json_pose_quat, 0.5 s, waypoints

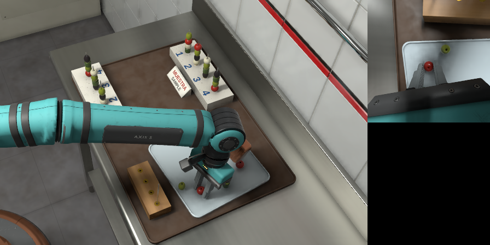R 616 -412 25, -21 0 -98, 0 100 0, 22. Camera 109 -810 1132, 44 42 -79, 74 -67 5
{"arm": {"position": [0.616, -0.412, 0.025], "rotation": [0.106, 0.001, -0.994, -0.001], "gripper": 0.022}}

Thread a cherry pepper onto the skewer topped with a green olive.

{"arm": {"position": [0.615, -0.363, 0.073], "gripper": 0.021}}
